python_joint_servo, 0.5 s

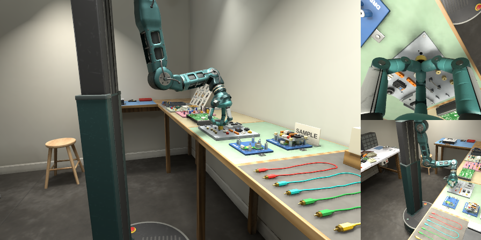R joints -26 2 97 -40 -93 -100, 398 76 48, 0 0 -100, -52 85 0, 0, tips 0 -8 135, 8 5 136, -6 3 136. Torso joints 811. Base. Camera 154 -867 277, 5 98 -20, 100 -6 -2
arm.servo_j([-0.450, 0.038, 1.692, -0.693, -1.630, -1.746])
arm.gripper.move(0.000)
arm.move_thumb(0.000, -0.008, 0.135)
arm.move_index(0.008, 0.005, 0.136)
arm.move_middle(-0.006, 0.003, 0.136)
torso.move(0.811)
base.move(0.000, 0.000, 0.000)

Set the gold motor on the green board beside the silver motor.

arm.servo_j([-0.433, 0.054, 1.712, -0.708, -1.688, -1.740])
arm.move_thumb(0.000, -0.003, 0.132)
arm.move_index(0.000, 0.000, 0.130)
arm.move_middle(0.001, 0.000, 0.131)
